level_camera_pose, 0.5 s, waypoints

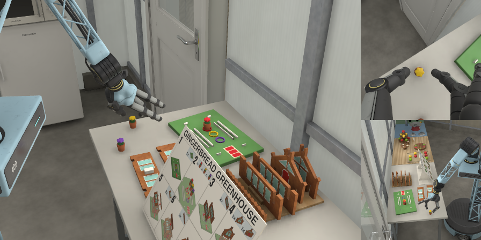R -209 807 1401, 20 88 42, 96 -9 -26, 52, tips 0 -39 176, 30 125 157, 0 37 178, -30 125 157. Camera 879, -1 52 86, 100 2 0
R448702600520588542596491474052t500500500i500500500m500500500r500500500

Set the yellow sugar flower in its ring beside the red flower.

R448707600520588542596491473033t500511500i500501500m500489500r500499500
